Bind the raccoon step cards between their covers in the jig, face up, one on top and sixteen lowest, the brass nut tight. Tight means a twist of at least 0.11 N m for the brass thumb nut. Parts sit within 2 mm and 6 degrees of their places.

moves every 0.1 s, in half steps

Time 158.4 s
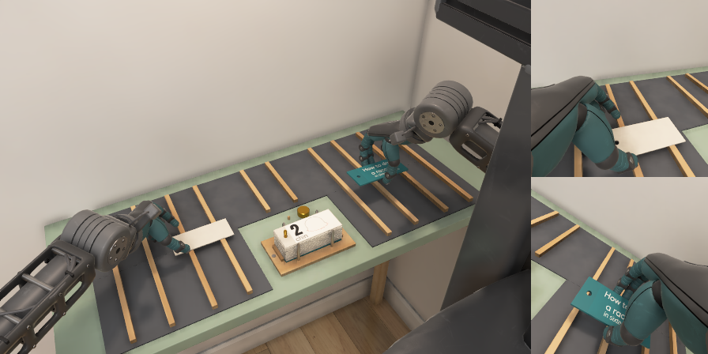C539 R549643430492600500459497591047t515515624i524577626m507577626r490542561e629630355 L449650396553580526542502409036t515489624i515418626m506457573r490460565e407604274

L489512496510500482500t500496500i500504500m500500498r500500498
L494518498t500501500i500498500m500500502r500500502
L500524500r500500501
L502526501e502502507
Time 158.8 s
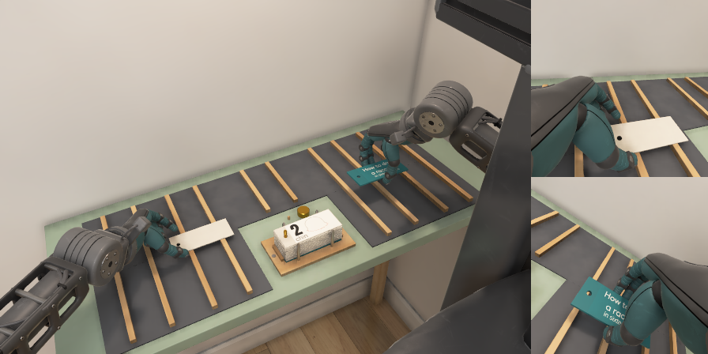C539 R550643430492600500459497591047t515515624i524577626m507577626r490542561e629630355 L448654395558576529542502409037t515489625i515418626m506457574r490460566e407605272

L500522500
hold
hold
hold
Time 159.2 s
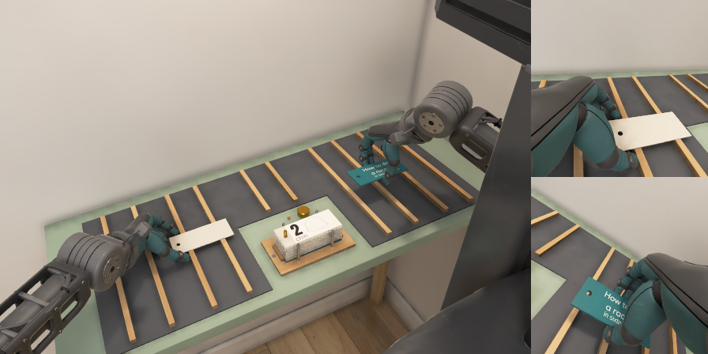C539 R550643430492600500459497591047t515515624i524577626m507577626r490542561e629630355 L448656395558576529542502409038t515490624i515417626m506457575r490460566e407605272

hold
L500498500t500489500i500511500
Lt500496500i500504500m500500499r500500499
Lt500497500i500503500m500500499r499500500
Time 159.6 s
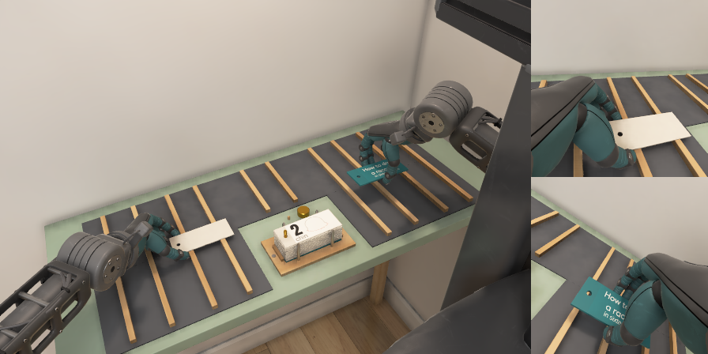C539 R549643430492600500459497591047t515515624i524577626m507577626r490542561e629630355 L448655395558576529542502409031t515485625i515422626m506457574r490460566e407605272

Lt500499499i500504499
Lt500495499i500508499m500500498r500500498
Lm500500497r501500497
Lt501493500m500500497
Lm500500497r500500497
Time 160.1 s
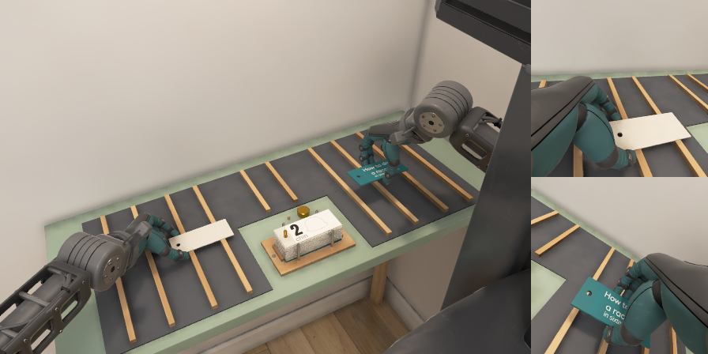C539 R549643430492600500459497591047t515515624i524577626m507577626r490542561e629630355 L448655395558576529542502409030t515485624i514424625m506456571r490460563e407605272

L500494500t500493500m500500497r500500497
L500484500t500494499m500500497
L500472500
L500466500i501506499m500499498r500499499
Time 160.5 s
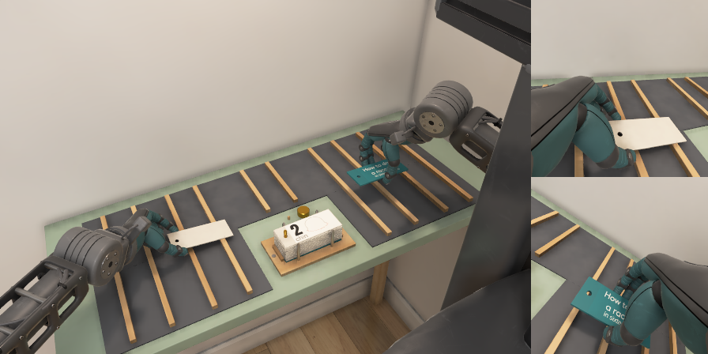C539 R550643430492600500459497591047t515515624i524577626m507577626r490542561e629630355 L448652395558576529542502409030t515485624i514424625m506456567r490460560e406604272

L500466500
L500466500
L502460501
L504450501
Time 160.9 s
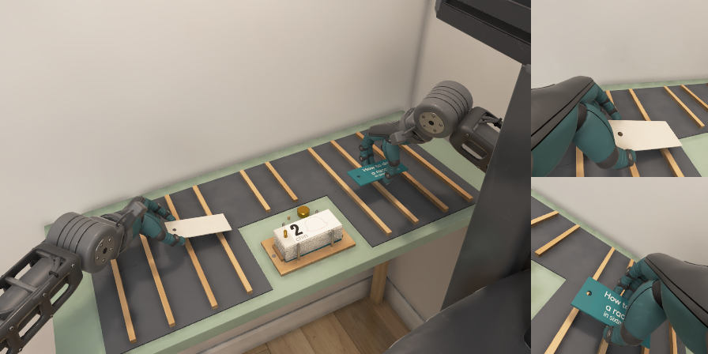C539 R550643430492600500459497591047t515515624i524577626m507577626r490542561e629630355 L449644395558576529542502409030t515485624i515424625m506455566r490459560e405601271

L505448504495500509500
L507454504486500523500
L511460506479500541500
L513470506474500557500
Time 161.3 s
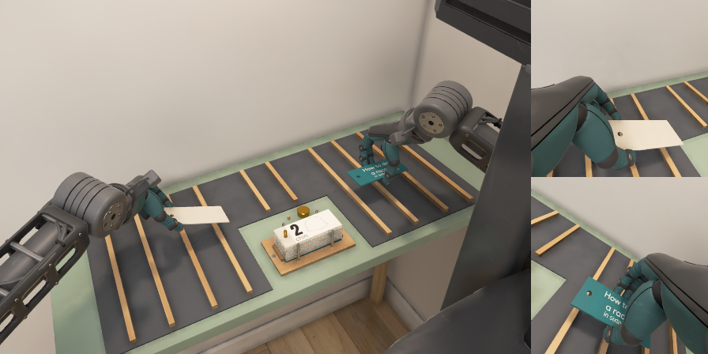C539 R549643430492600500459497591047t515515624i524577626m507577626r490542561e629630355 L449636395546586522542501409030t515485624i515424625m506455566r490459560e405599276

L513476506471500564500
L513480506468500568500e526480596
L511480506468500570500e537476604
L510480507468500570500e543470604
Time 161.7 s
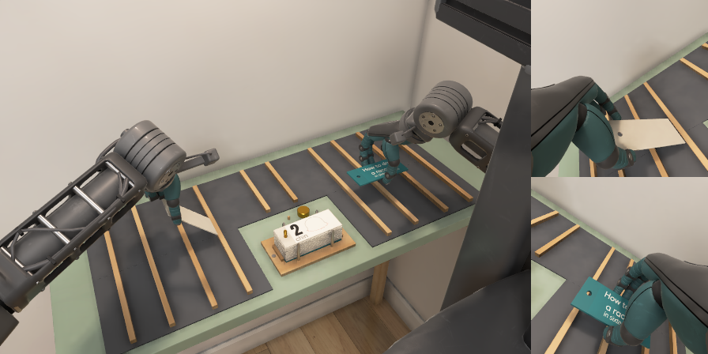C539 R549643430492600500459497591047t515515624i524577626m507577626r490542561e629630355 L450632396496600500542502409030t515485624i515424625m506455566r490459560e410595294

L511482506468500570500
L509484505468500570500
L507488504468500570500
L501490503470500570500
